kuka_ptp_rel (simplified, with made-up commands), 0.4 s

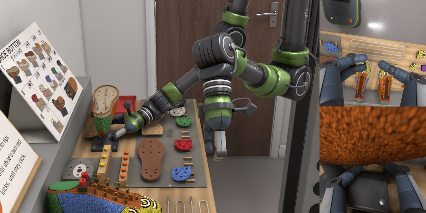R joints -19 9 48 117 -30 -38, 633 -16 23, 97 9 -22, 13 -98 17, 36, tips 0 -31 145, 12 13 147, -12 30 147. L joints 42 -8 129 -30 -93 -139, 301 488 213, 0 0 -100, -3 100 0, 22, tips 0 20 130, 12 -19 131, -12 -19 131. Torso joints 780. Base. Camera 424 1307 710, 0 -91 -41, -100 0 -1

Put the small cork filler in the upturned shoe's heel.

R: PTP_REL {A1 -0.66, A2 -4.39, A3 7.24, A4 -3.88, A5 1.72, A6 4.83}
R: GRIP(32.3)
R: SET_index({index_x 0.0, index_y -5.9, index_z -0.5})
L: GRIP(22.3)
